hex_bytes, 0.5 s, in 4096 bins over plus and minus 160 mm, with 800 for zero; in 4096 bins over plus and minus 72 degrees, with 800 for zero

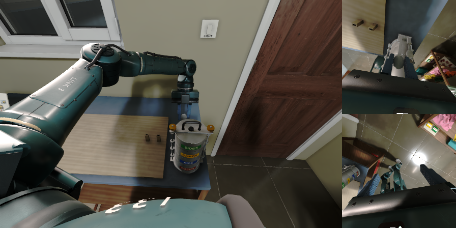R 448 234 0, -1 100 0, 62 1 -78, 110. L 57 424 436, -1 94 -34, 100 0 -3, 28. Base. Head 23 43. Camera 613, 0 68 73, 100 0 0

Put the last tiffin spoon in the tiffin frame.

8008008008008008000007207FC8887F37FF804FFF800800800800800
